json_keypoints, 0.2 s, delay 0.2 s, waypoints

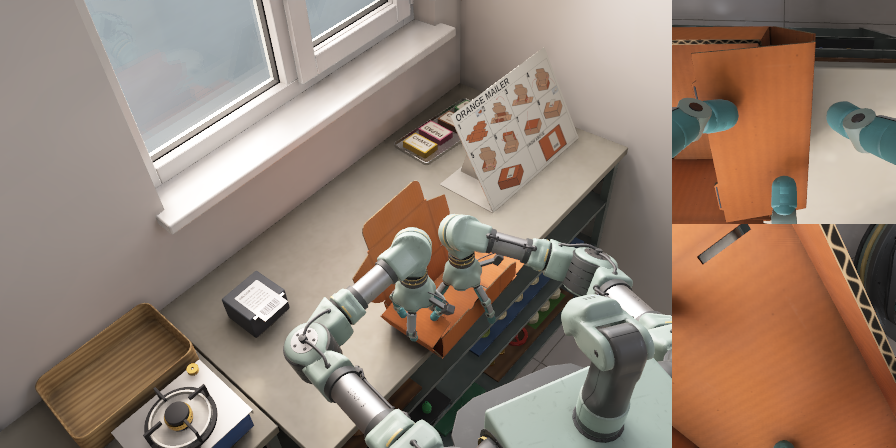R 557 -83 17, -5 -2 -100, -81 58 3, 142, tips 0 -83 147, 70 40 147, -71 41 146. L 496 69 103, 0 0 -100, -83 56 0, 62, tips 0 38 147, 35 -20 147, -33 -19 146. Base. Camera -311 405 1291, 70 -17 -70, -35 -93 -13
{"right": {"points": [562.8, -80.2, 136.5, 623.0, -130.0, 14.6, 491.4, -35.4, 18.7], "thumb": [0.0, -82.9, 146.6], "index": [69.8, 40.5, 147.3], "middle": [-71.3, 41.1, 146.4]}, "left": {"points": [496.3, 69.9, 223.5, 462.5, 92.3, 103.3, 530.1, 46.3, 103.6], "thumb": [0.0, 38.4, 146.5], "index": [35.1, -20.3, 146.5], "middle": [-32.7, -18.7, 146.4]}, "base": [0.0, 0.0, 0.000]}

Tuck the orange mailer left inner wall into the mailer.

{"right": {"points": [564.8, -80.3, 123.2, 617.4, -129.4, 0.3, 493.8, -38.9, 6.8], "thumb": [0.0, -77.1, 148.0], "index": [69.9, 40.6, 146.0], "middle": [-65.8, 36.9, 149.5]}, "left": {"points": [492.4, 69.5, 223.8, 465.2, 105.1, 103.7, 519.6, 33.2, 103.9], "thumb": [0.0, 42.1, 146.5], "index": [38.3, -21.9, 146.5], "middle": [-36.4, -21.1, 146.4]}, "base": [-0.3, -0.1, 0.000]}
